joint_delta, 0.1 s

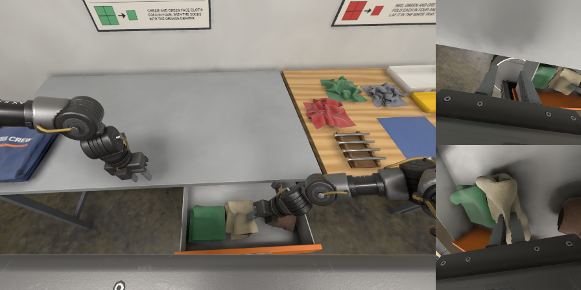R joints 53 42 -111 110 -22 -18 -49, 313 -130 741, -2 56 -83, 4 -83 -56, 10. L joints 90 47 -115 124 -61 -12 -14, 402 264 902, 0 -14 -99, 5 -99 14, 39. Torso joints 801. Base. Head 0 54. Camera 123 0 1486, 58 0 -81, 0 -100 0

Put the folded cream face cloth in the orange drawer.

R510470490494451437541496 B500500500 E500500
